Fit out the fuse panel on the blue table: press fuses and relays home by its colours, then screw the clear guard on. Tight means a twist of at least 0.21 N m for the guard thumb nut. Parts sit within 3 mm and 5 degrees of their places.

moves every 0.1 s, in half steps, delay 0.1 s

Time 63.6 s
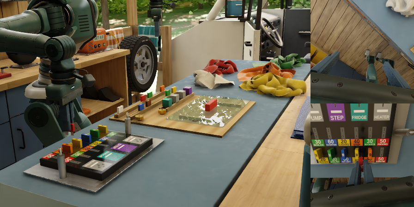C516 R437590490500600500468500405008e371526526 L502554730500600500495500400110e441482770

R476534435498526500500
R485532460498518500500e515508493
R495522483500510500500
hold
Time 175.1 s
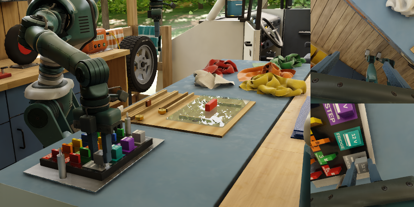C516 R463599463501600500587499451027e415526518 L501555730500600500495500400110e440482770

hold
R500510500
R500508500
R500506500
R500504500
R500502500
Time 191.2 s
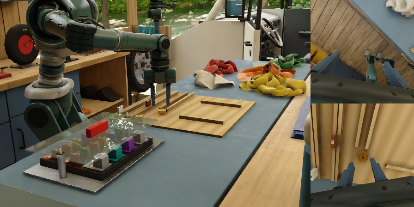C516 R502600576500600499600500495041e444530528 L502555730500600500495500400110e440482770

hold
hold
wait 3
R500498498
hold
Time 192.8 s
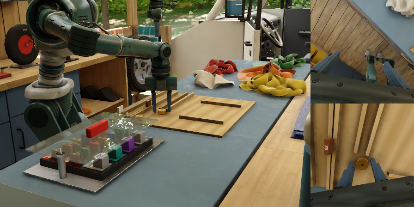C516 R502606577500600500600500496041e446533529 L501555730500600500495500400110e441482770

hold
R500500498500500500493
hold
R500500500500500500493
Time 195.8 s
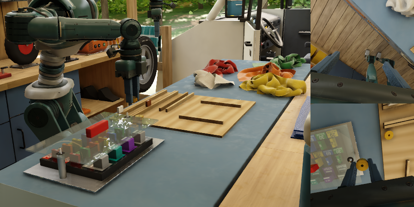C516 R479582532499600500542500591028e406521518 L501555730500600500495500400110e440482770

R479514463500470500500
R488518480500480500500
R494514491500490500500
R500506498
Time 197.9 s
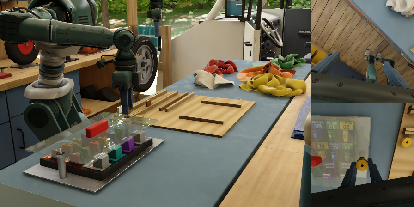C516 R475589525500600500524500597028e402521518 L501555730500600500495500400110e441482770

R500502500500584500500
R500502500500606500500
R500502500500612500500
R500502500500612500500
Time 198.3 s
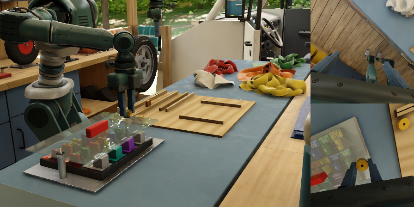C516 R475590525499600500567500574028e402521518 L501555730500600500495500400110e441482770

R502502500500612500500
R502502500500612500500
R502502500498612500500
R502502500498612500500e500508500 Le500500500
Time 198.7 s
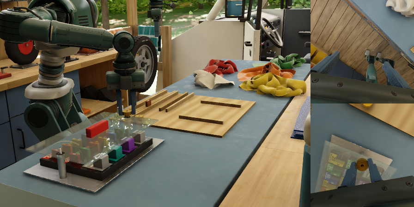C516 R475590525500600500600500503028e402520518 L501555730500600500495500400110e441482770

R502502500500612500500
R502502502500612500500
R502502500500612500500
R502502500500612500500
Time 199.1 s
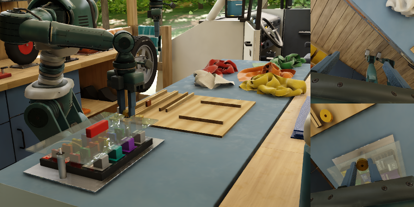C516 R475590525499600500571500430028e402521518 L501555730500600500495500400110e441482770

R502502500498612500500
R502502500498612500500
R502502500500612500500
R502502500500612498500
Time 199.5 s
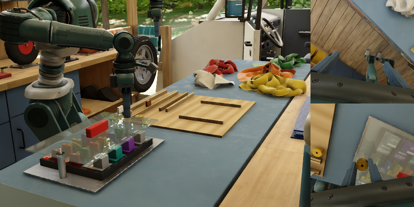C516 R475590525499600500499500400028e402521518 L501555730500600500495500400110e441482770

R502502500498612500500
R502502500498612500500
R502502500498612500500
R502502500498612500500
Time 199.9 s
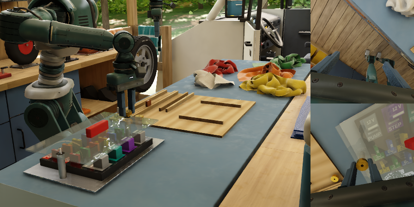C516 R475591525499600500427500432028e402521518 L501555730500600500495500400110e441482770

R502500500498612500500
R502500500500612500500
R502500500500612500500
R502500500498610500500
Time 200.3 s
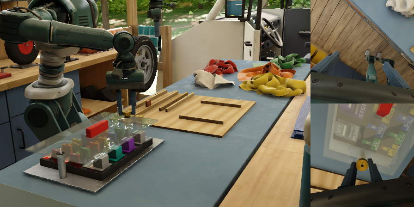C516 R475591525500600500400500505028e402521518 L501555730500600500495500400110e441482770

R502500500500610500500e500508500 Le502500500
R502500500500612500500
R502500500500606500500
R502500500500568500500
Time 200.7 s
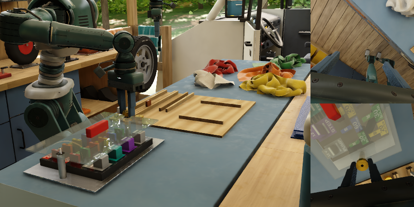C516 R475591525500600500434500575028e402521518 L501554730500600500495500400110e441482770

R502500500500526500500
hold
hold
R500500500500500500510
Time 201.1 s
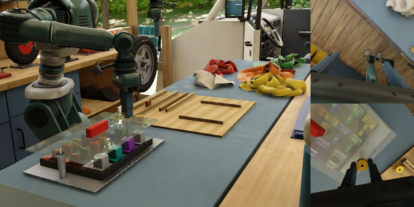C516 R475591525500600500459500591028e402521518 L501555730500600500495500400110e441482770

R500500500500500500508
hold
hold
R500500500500492500500
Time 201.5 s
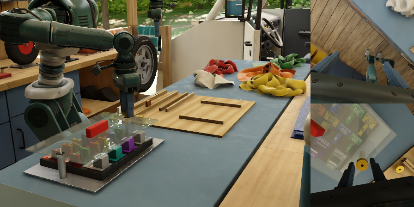C516 R475591525500600500459500591038e402521518 L502555730500600500495500400110e441482770

R500500500500454500500
R500500500500412500500
R500502500500390500500
R500502500500386500500
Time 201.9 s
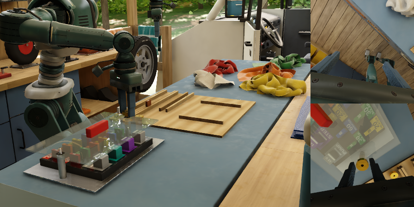C516 R475591525500600500433500574036e402521518 L501555730500600500495500400110e441482770

R500500500500386500500
R500500500500386500500
R500500500500386500500
R502500500500386500500
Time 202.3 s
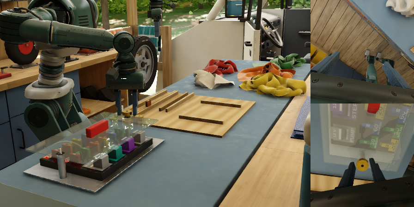C516 R475591525499600500400499501036e402521518 L501555730500600500495500400110e441482770

R500500500500386500500
R500500500500386500500
R500500500500386500500
R500500500500386500500
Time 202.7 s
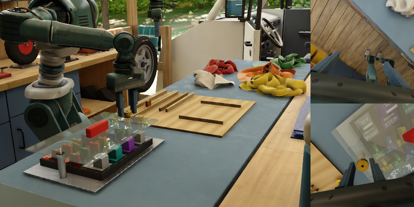C516 R476591525500600500431500428036e402521518 L501555730500600500495500400110e441482770

R500500500500384500500
R500500500500386500500
R498502500500386502500e502506500
R500500500500386502500
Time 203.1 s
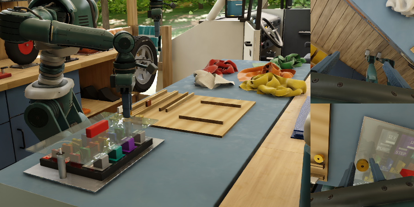C516 R476591525500600500506500400036e402520518 L501555730500600500495500400110e441482770

R500500500502384500500
R500500500502386500500
R500500500500386500500
R500500500500384500500
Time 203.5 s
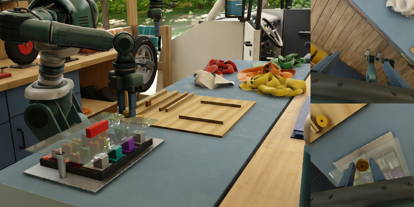C516 R475591525500600500577500436036e402521518 L501554730500600500495500400110e440483770

R500500500500384500500
R500500500500386500500
R500500500500386500500
R500500500500386500500
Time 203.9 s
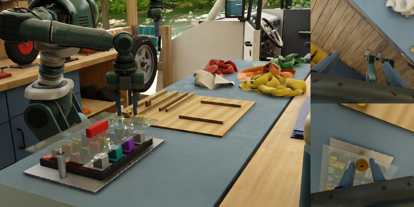C516 R475591525500600500599500514036e402521518 L501555730500600500495500400110e440483770

R500500500500386500500
R500502500500386502500
R500502500500386502500
R500500500500392500500
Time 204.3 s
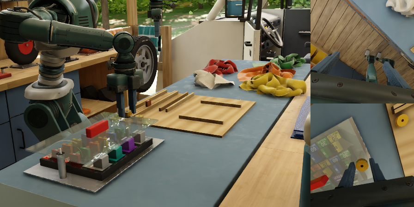C516 R475591525500600500558500582036e402520518 L501555730500600500495500400110e440483770

R500500500500430500500e498506500 Le500500502
hold
hold
R498502500500500500493
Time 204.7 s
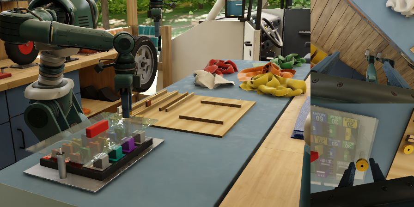C516 R476591525500600500510500600036e402521518 L501554730500600500495500400110e440483770

hold
hold
R500500500500500500493
hold
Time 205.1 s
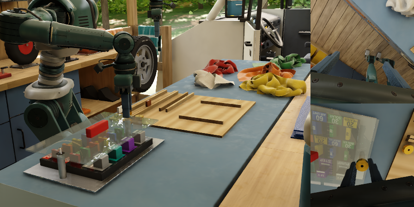C516 R475591525500600500510500600029e402521518 L501555730500600500495500400110e440483770

R500500500500500500493
R500500500500508500504
R500500500500546500500
R500500500500588500500
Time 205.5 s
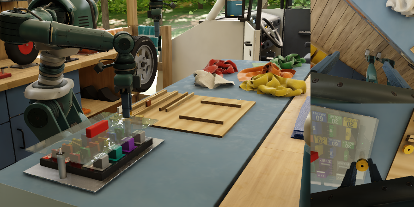C516 R475591525500600500511500599028e402521518 L501555730500600500495500400110e440483770

R500500500500610500500
R500500500500614500500
R500500500500614500500
R500500502500616500500
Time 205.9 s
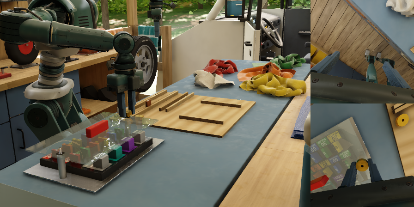C516 R475591525500600500573500568028e402521518 L501555730500600500495500400110e440483770

R500500502500616500500
R500500502500614500500
R502500502500614500500
R502500502500614500500
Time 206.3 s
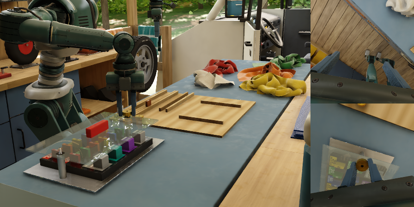C516 R475591525500600500600500492028e402521518 L501554730500600500495500400110e440483770

R502500502500616500500
R502500502500616500500
R502500502500614500500
R502500502500614500500
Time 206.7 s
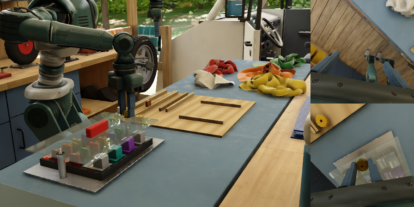C516 R475591525500600500562500421028e402520518 L501554730500600500495500400110e440483770

R502500500498616500500e500508500 Le500500502
R502500500498616500500
R502500500500618500500
R502500500500618500500
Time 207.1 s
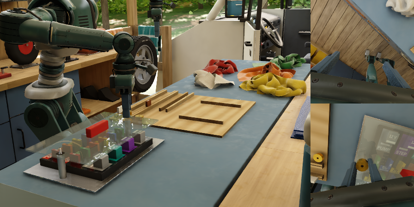C516 R475591525499600500485500401028e402521518 L501554730500600500495500400110e441483770

R502500500498614500500
R502500500498614500500
R502500500498616500500
R502500500498616500500
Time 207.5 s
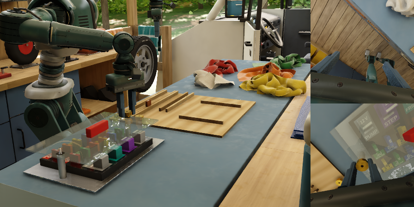C516 R475591525500600500417500444028e402521518 L501555730500600500495500400110e441483770

R502500500500614500500
R502500500500614500500
R502500500500616500500
R502500500500616500500
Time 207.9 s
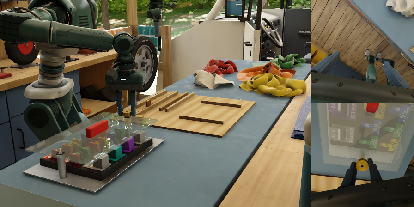C516 R475591525500600500403500523028e402521518 L501555730500600500495500400110e441483770

R502500500500614500500
R500500500500606500500
R500500500500570500500
hold
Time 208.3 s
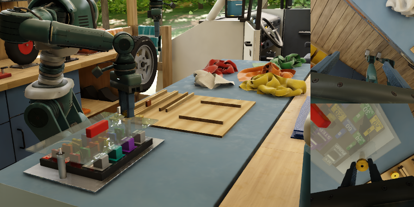C516 R475591525500600500450500586028e402521518 L501555730500600500495500400110e441483770

hold
hold
R500500500500500500510
R500500500500500500508
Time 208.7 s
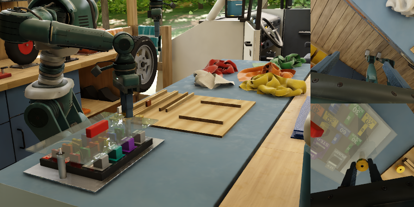C516 R475591525500600500460500592028e402521518 L501555730500600500495500400110e441483770

hold
hold
R500500500500476500500
R500500500500432500500
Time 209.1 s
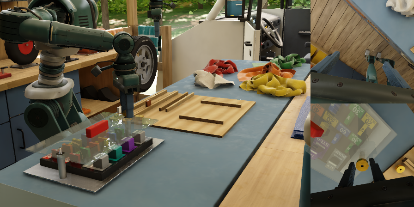C516 R475591525500600500459500591036e402521518 L501555730500600500495500400110e441483770

R500500500500398500500
R500500500500388500500
R500500500500386500500
R500500500500386500500
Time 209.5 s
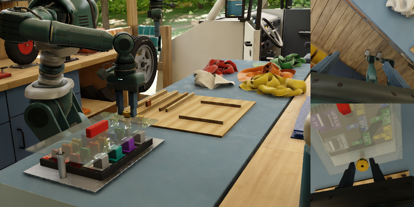C516 R475591525500600500410500543036e402520518 L501555730500600500495500400110e441483770

R500500500500386500500
R500500500500386500500
R500500500500386500500
R500500500500386500500
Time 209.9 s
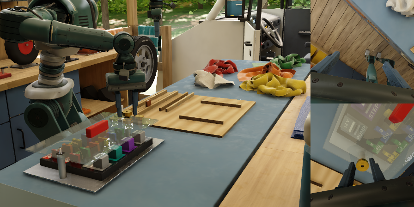C516 R475591525500600500407500463036e402520518 L501555730500600500495500400110e441483770

R500500500500386500500
R500500500500384500500
R500498500500386500500
R500498500500386500500
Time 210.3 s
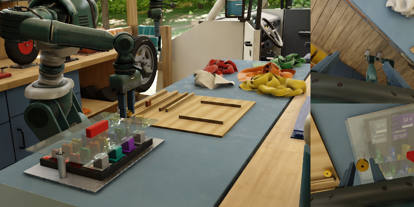C516 R475591525499600500464500407036e402520518 L501555730500600500495500400110e441483770

R500500500500386500500
R500500500500386500500
R500500500500386500500
R500500500500384500500e500506498
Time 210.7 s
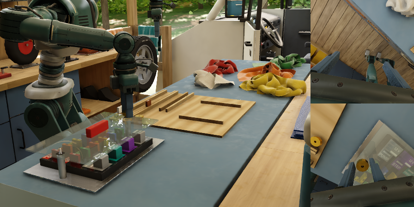C516 R475591525500600500544500410036e402520518 L501555730500600500495500400110e441483770

R500500500500386500500
R500500500502386500500
R500500500502386502500
R500500500500386500500
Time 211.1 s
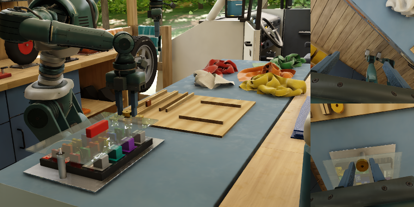C516 R475591525500600500596500471036e402520518 L501554730500600500495500400110e440483770

R500500500500386500500
R500500498500386500500
R500500500500386500500
R500500500500384500500
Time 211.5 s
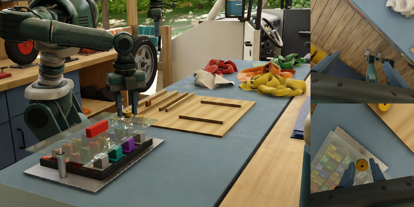C516 R475591525500600500587500550036e402520518 L501555730500600500495500400110e440483770

R500500500500384500500
R500500500500386500500
R500500500500410500500
R500500500500454500500
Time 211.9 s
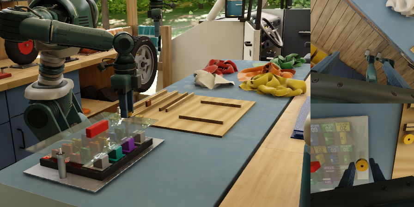C516 R475591525500600500523500597036e402520518 L501555730500600500495500400110e440483770

hold
hold
R500500500500500500493
hold
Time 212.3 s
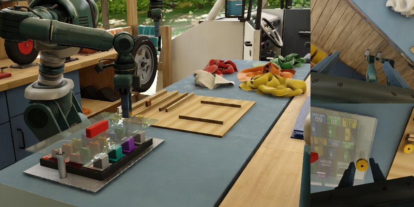C516 R475591525500600500512500599036e402520518 L501555730500600500495500400110e440483770

hold
R500500500500500500493
hold
R500500500500500500493
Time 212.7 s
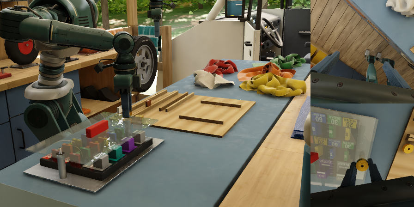C516 R475591525500600500512500599029e402520518 L501555730500600500495500400110e440483770

R500500500500526500504
R500500500500568500500
R500500500500602500500
R500500500500612500500
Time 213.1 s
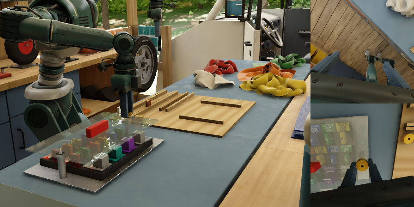C516 R475591525500600500542500591028e402520518 L501555730500600500495500400110e440483770

R500500500500614500500
R500500500500614500500e500508500 Le500500502
R500500500500616500500
R502500502500616500500
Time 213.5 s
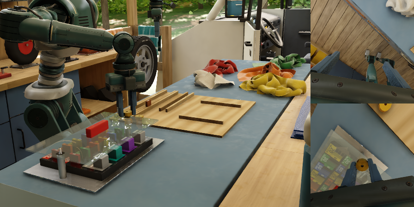C516 R475591525500600500595500533028e402520518 L502554730500600500495500400110e440483770

R502500502500616500500
R502500502500614500500
R502500500500614500500
R502500500500614500500
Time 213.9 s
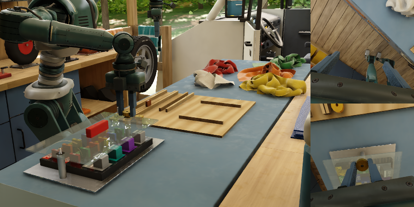C516 R475591525500600500588500452028e402520518 L501554730500600500495500400110e441483770

R502500500500614500500
R502500502500614500500
R502500502500614500500
R502500500500616500500
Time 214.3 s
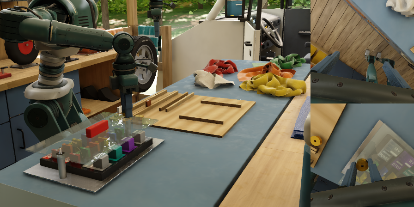C516 R475591525500600500525500403028e402520518 L501554730500600500495500400110e441483770

R502500500500614500500
R502500500500614500500
R502500500500614500500
R502500500500616500500
